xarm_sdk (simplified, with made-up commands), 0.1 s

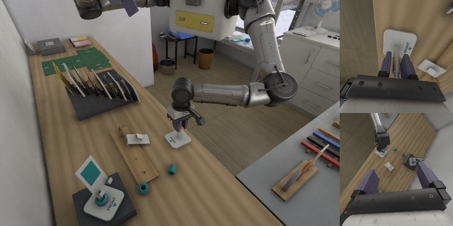R 496 -7 503, 12 67 -73, 84 32 44, 94. L 454 187 80, 0 0 -100, 92 -38 1, 25. Camera 917 478 609, -61 -46 -65, -60 80 1
right.set_servo_cartesian([496.0, -6.5, 502.7, 149.2, -31.6, 128.5])
right.set_gripper_position(850)
left.set_servo_cartesian([454.0, 186.9, 80.2, 179.7, 0.1, 67.6])
left.set_gripper_position(226)

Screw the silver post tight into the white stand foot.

right.set_servo_cartesian([495.9, -6.6, 502.6, 149.2, -31.6, 128.5])
left.set_servo_cartesian([453.4, 185.9, 79.6, 179.5, 0.2, 95.1])
